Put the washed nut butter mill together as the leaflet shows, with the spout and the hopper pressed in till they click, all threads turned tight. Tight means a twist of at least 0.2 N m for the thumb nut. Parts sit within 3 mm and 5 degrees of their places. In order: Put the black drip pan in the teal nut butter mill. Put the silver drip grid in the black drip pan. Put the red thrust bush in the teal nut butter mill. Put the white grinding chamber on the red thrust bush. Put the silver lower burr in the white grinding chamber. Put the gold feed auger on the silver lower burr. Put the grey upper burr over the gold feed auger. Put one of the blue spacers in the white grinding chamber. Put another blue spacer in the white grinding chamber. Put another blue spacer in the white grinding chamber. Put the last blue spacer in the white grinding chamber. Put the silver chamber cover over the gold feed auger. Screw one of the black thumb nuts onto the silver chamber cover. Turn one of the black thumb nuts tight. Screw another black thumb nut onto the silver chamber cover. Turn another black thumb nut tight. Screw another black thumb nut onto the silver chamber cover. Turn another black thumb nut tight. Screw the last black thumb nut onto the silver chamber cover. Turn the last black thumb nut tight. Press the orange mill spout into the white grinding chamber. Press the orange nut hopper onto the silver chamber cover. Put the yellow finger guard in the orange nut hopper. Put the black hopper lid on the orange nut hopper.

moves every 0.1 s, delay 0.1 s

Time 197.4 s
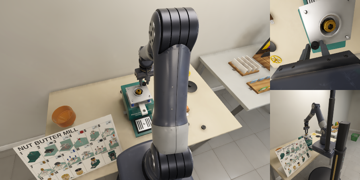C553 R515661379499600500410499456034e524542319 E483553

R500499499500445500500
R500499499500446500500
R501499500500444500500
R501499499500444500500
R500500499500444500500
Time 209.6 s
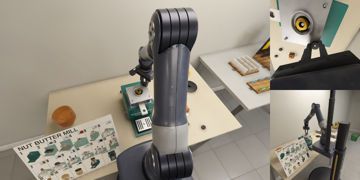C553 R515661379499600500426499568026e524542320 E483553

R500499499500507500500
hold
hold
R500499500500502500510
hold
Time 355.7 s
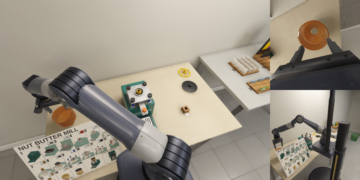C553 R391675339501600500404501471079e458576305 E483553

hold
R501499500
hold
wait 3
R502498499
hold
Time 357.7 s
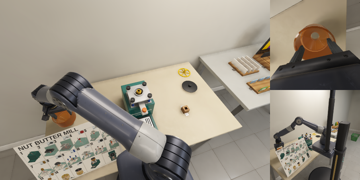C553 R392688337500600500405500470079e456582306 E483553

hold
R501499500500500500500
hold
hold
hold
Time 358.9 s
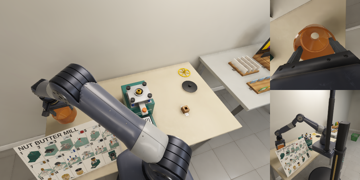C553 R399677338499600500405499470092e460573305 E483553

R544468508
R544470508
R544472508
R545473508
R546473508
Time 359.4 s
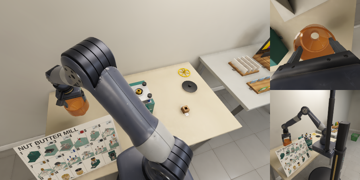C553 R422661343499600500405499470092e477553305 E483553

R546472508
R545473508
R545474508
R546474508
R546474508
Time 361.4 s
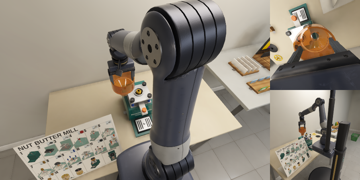C553 R488630358499600500405499470092e519529291 E483553

R539499511
R536501510500500500500
R529503508
R518508504
R508511501
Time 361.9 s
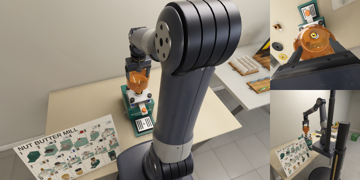C553 R506631363499600501405499470092e524529292 E483553

R502511500
R501509500
R500510499
R500511499
R500511499
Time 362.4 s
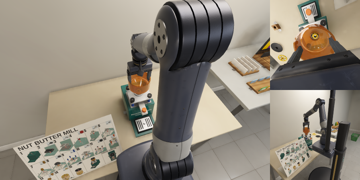C553 R507637363499600501405499470092e524530295 E483553

R501510499
R501511499
hold
hold
R501513499
R501514499
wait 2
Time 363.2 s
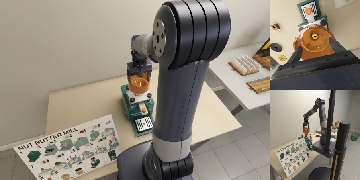C553 R507638364499600501405499470092e523531297 E483553

R501516498
R501518498
R500520498
R501521498
hold
hold
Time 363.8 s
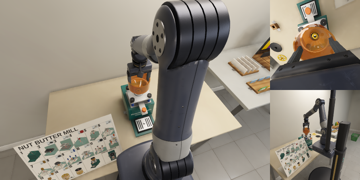C553 R506639365499600502405499470091e523531298 E483553

R501514498
R501508498
R501503498
R501499498499500500500
R501498498
hold
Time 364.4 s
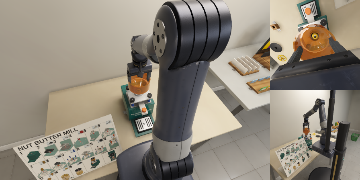C553 R507638364499600501405499470091e524530296 E483553

hold
R501498499499500500490
hold
hold
hold
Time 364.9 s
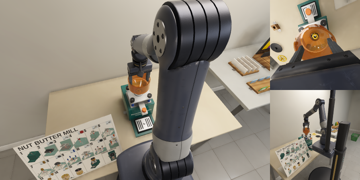C553 R507638364499600500405499470082e523530296 E483553

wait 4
R500501499
hold
hold
hold
R501486500
R501472500
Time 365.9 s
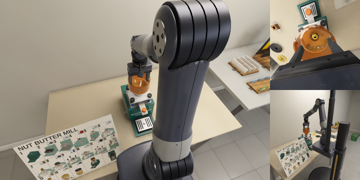C553 R507638363499600500405499470082e523530296 E483553

R501470499
R501475499
R500486499
hold
hold
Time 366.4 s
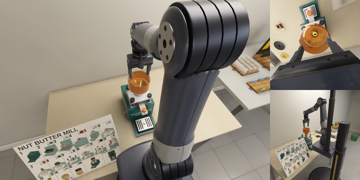C553 R506626363499600500405499470082e525528290 E483553

hold
R501500500 B501497500
B505490500
B510479500
B515468500
B520458500
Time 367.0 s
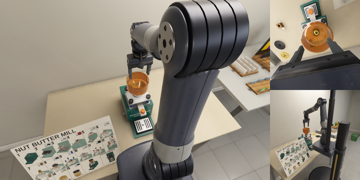C553 R507625364499600501405499470082e526528291 E483553

B523451500
B525446500
B526443500
B527442500
B527443500
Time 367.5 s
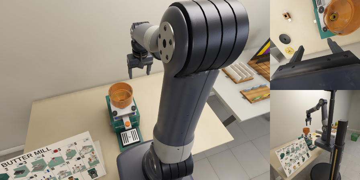C553 R507626364499600500405499470082e525529290 E483553

B525447500
B522454500
B517463499
B513472499
B508483500
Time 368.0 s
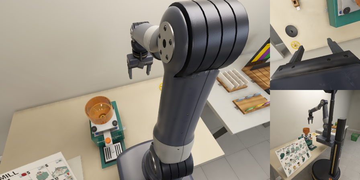C553 R506626363499600500405499470082e524529290 E483553

hold
hold
R500500499500500500460 B500500500
R510502508500500500460
R521506517500500500460
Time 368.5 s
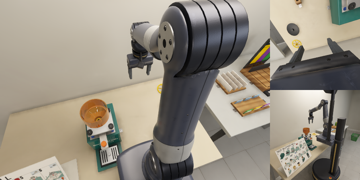C553 R507626364499600500405499470079e525529291 E483553

R527517522500500500461
R529528525
R529533525
R529534525
R528535524
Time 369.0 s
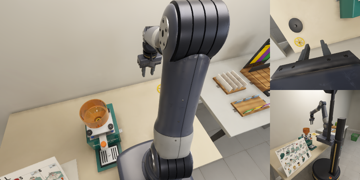C553 R520637375498600500405498470034e527533304 E483553

R528536523
R528536523
R527535523500500499500
R528536523
R527536523
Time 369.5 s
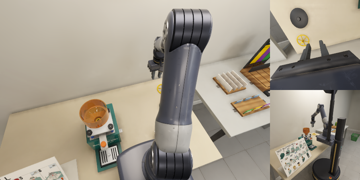C553 R535657389499600500405499470031e533545323 E483553

R527536522
R526536522
R525537522
R525538521501500499500
R523539519
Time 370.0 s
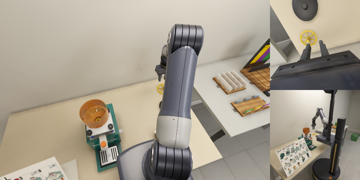C553 R549677402499600499405499470031e541562339 E483553

R520539516
R512534510
R505526504
R501513500
hold
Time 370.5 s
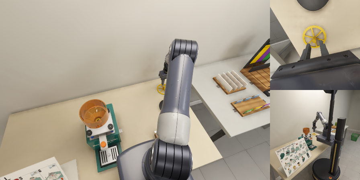C553 R558697409500600500404500470031e547580349 E483553

R500499499
hold
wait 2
R499498499
hold
hold
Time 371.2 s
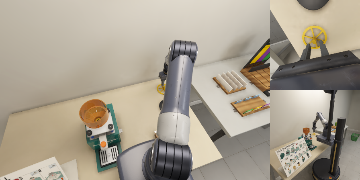C553 R558698409500600500404500470031e547581349 E483553

hold
R501512500
R502524501
R502524501
R501516500
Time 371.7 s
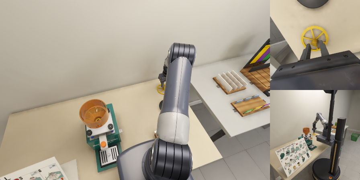C553 R558704410500600500404500470031e547585350 E483553

R500509499
R500504499
hold
hold
R500499499501500501480
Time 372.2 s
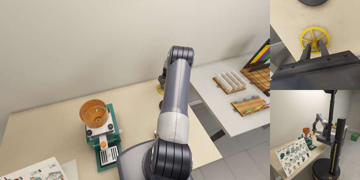C553 R558708410500600500404500470031e547589352 E483553

hold
R500499499500500500500
hold
hold
hold
R496484496500500500495
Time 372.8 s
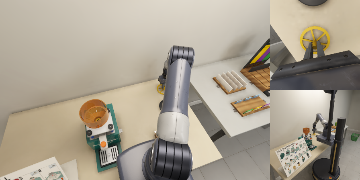C553 R558708410500600501404500470015e548589352 E483553

R491468491
R483459484
R475459477
R470461473
R469464471
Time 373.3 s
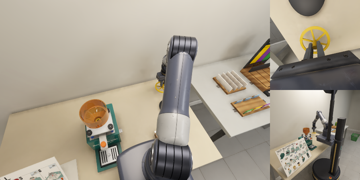C553 R551693404500600501404500470015e543572345 E483553

R469464471
R469464471
R468465470
R468466470
R468466471
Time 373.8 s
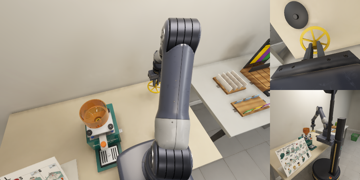C553 R534673388500600501404500470015e533552331 E483553

R468466471
R467466470
R467466470
R468467471
R468467470
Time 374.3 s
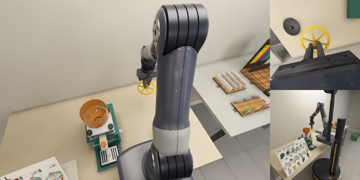C553 R516655372500600501404500470015e525537311 E483553

R468467470
R467466470
R467467471
R468468471
R467468470
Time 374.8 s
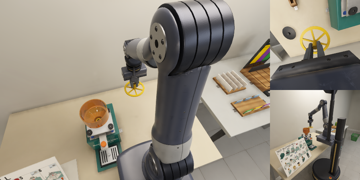C553 R499637355500600501405500470015e522529291 E483553

R466468470
R465469470500499501500
R465471470
R465473469500500500500
R464475469
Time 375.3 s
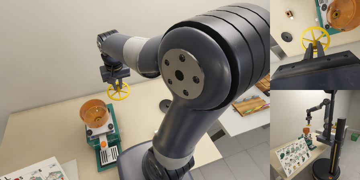C553 R480620338499600501405500469015e525526275 E483553

R462478467
R462485467500500501500
R464501469
R469518473
R481527484
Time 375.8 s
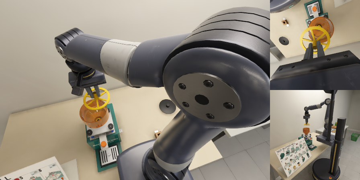C553 R460612320500600501405500469015e524526272 E483553

R492528495
R499518500
hold
R501500500
hold
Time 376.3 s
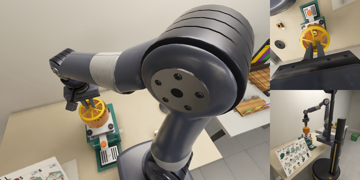C553 R455622316499600501405500470015e519526274 E483553

hold
hold
R502500501
R502500502
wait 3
R502504499
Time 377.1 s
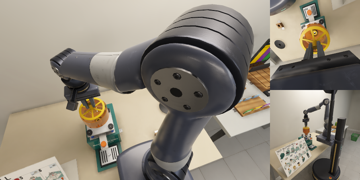C553 R455623316499600501405500470015e519526275 E483553

R502509499499500500500
R502511500
R501510500
R501510499
R501512500
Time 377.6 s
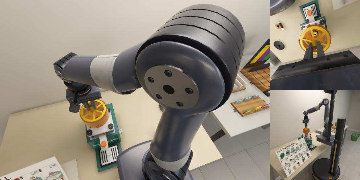C553 R456627316500600500405500470015e517527276 E483553

R501515500
R501517500
R501518500
R501517500
R501513500
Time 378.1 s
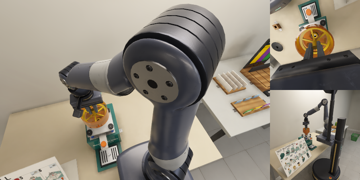C553 R456636316500600500405500470015e513528279 E483553

R501508500
hold
hold
hold
R500500500500500500511
hold
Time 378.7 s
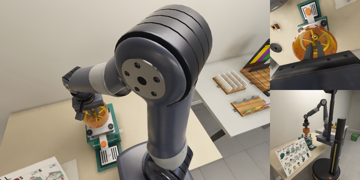C553 R456640316500600500405500470015e511528280 E483553

R501500500
hold
hold
hold
R501488500
R501476499
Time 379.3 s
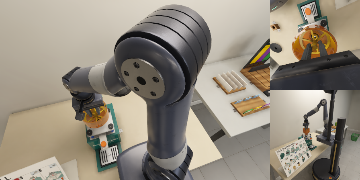C553 R456640316500600500405500470026e511528280 E483553

R501469499
R504467501
R517469508
R532477515500500500513
R542493520
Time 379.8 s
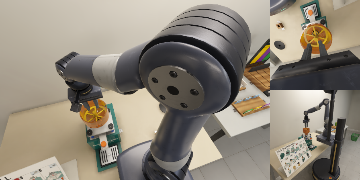C553 R459624317499600500405499470026e520526275 E483553

R546509521
R546519521500500499500
R546523522
R544526522
R543527521
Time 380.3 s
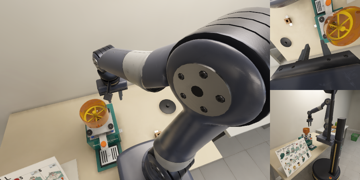C553 R482629329499600500405499470039e526526272 E483553

R543528520
R543529520500500499500
R543531520
R543531520500500500500
R543531520
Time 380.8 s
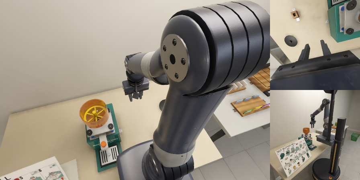C553 R504644340500600500405500470039e525527283 E483553

R541530520
R541531520
R541531520
R541532520
R541533519
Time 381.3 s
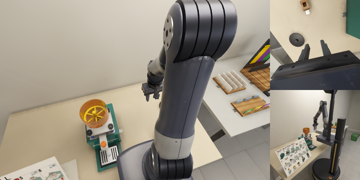C553 R527660351499600500405499470039e529533303 E483553

R540533519
R539534518
R537535518
R537538518
R534541516
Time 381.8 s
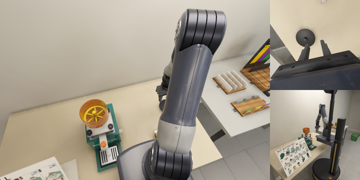C553 R548678362499600500405499470039e541545323 E483553

R529542513
R518537508
R507529503
R501516500
R500504500
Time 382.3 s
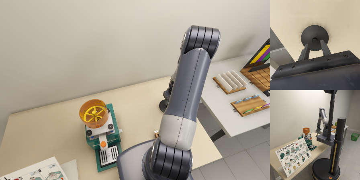C553 R560699368500600500405500470039e552562337 E483553

hold
hold
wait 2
R499499498
hold
hold
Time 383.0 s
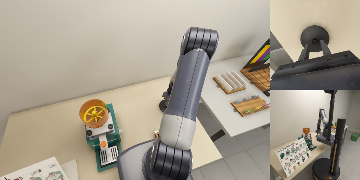C553 R560700367500600500405500470039e552563337 E483553

R500500500
hold
R500502500
R500512503
R500522505
R500521504
R500516501
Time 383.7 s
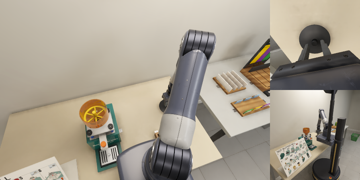C553 R560705369500600500405500470039e552567340 E483553

R500509499
R500505499
hold
hold
R500499500500500500480
